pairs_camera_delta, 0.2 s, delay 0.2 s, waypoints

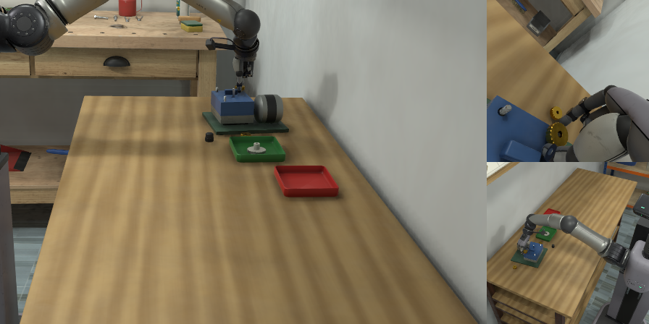R -8 -196 1890, -4 94 35, 7 -35 93, 17, tips 14 19 104, 13 59 105, 6 38 52, -8 35 47. Base. Camera 549, 4 -94 -34

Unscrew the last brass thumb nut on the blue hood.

position x=-1 y=+1 z=-2 rotation rx=-2.9 ry=+56.8 rz=+21.6 grip=+1 thumb thumb_x=-1 thumb_y=-1 thumb_z=+0 index index_x=+0 index_y=+0 index_z=+0 middle middle_x=+0 middle_y=-1 middle_z=+8 ring ring_x=+0 ring_y=-1 ring_z=+7 | base forward=+0 left=+0 turn_left=+0.0
